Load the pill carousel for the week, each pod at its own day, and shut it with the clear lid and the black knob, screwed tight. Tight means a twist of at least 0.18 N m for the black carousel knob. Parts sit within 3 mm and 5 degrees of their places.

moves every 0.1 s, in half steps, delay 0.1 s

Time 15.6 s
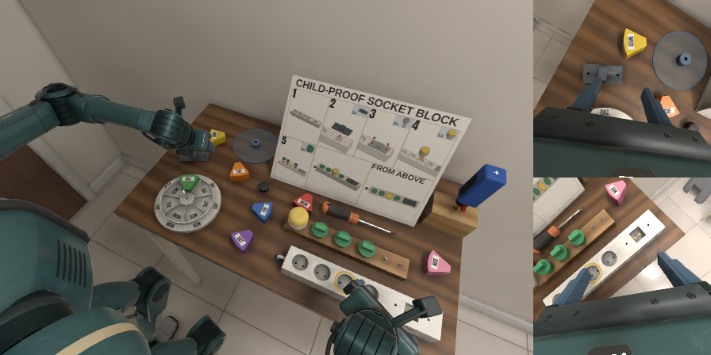C555 R555640269547582532556500417110e495636199 L453650387504586552599501490066e380604380

L531520579510472498500
L520522552509480499500
L511520529
L504512512502498499500
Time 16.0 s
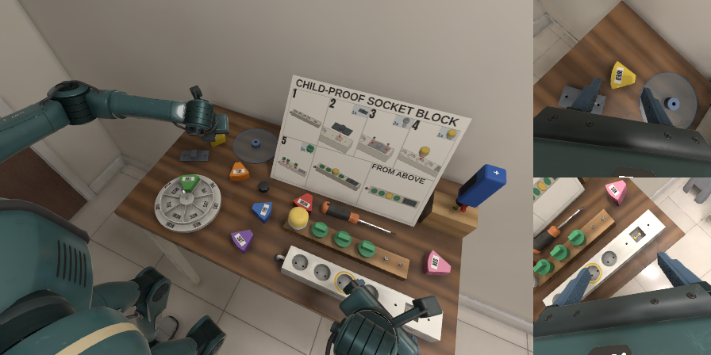C555 R555640269547582532556500417110e495636199 L458654401495582557600500509066e387605377

hold
hold
hold
L499508506
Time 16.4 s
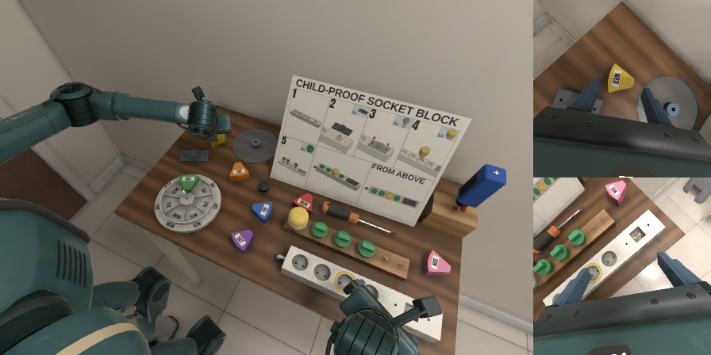C555 R555640269547582532556500417110e495636199 L459655402495582557600500509066e387605377

L498518511500502500500
L496528515500504500500
L495532518
L497532517
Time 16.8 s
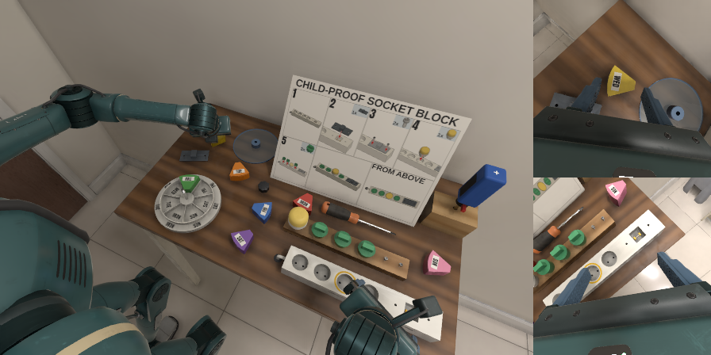C555 R555640269547582532556500417110e495636199 L458660405496582557600500507066e386607377

L500528514
L501522509500502500500
L499516506
hold
